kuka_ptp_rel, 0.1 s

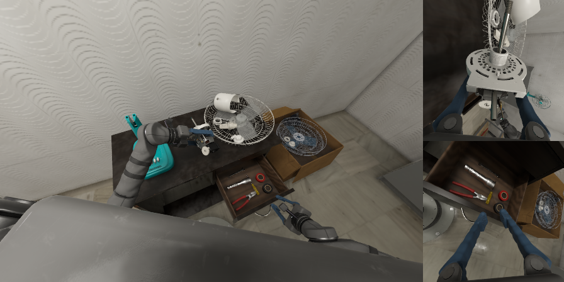R joints -14 69 -52 128 -4 -48 -147, 297 -280 208, 57 20 -79, 79 -38 48, 32. L joints 1 19 -6 123 -153 88 20, 488 109 394, 47 -67 -58, 17 -57 80, 75. Camera 92 12 941, 57 9 -81, 16 -99 0

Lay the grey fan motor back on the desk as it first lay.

R: PTP_REL {A1 -2.14, A2 -1.56, A3 0.17, A4 -3.98, A5 -11.90, A6 2.68, A7 2.38}
R: GRIP(34.6)
L: PTP_REL {A1 1.88, A2 2.05, A3 -1.97, A4 -0.28, A5 -0.42, A6 1.91, A7 7.73}
L: GRIP(64.9)
